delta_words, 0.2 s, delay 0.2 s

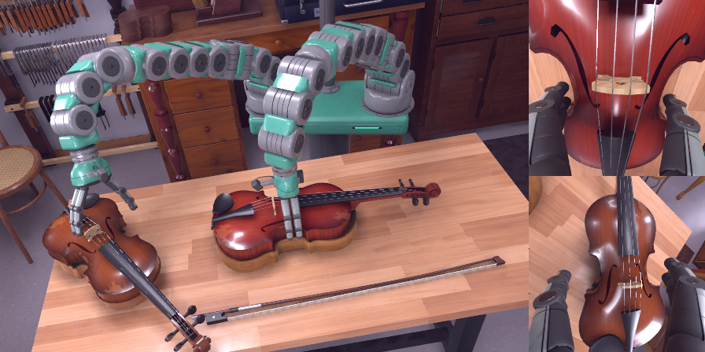R -473 808 784, 11 90 -41, -67 -24 -70, 126, tips 0 -75 145, 12 74 147, -12 73 147. L -31 894 835, 0 100 0, -12 0 99, 126, tips 0 76 145, 12 -74 146, -12 -75 146. Camera 969, -7 67 74, 99 11 0

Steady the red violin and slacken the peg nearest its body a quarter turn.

R right 0t500501500i500500500m500500500 L up 53 tipaway 0 close 1t500500500i500500500m500500500
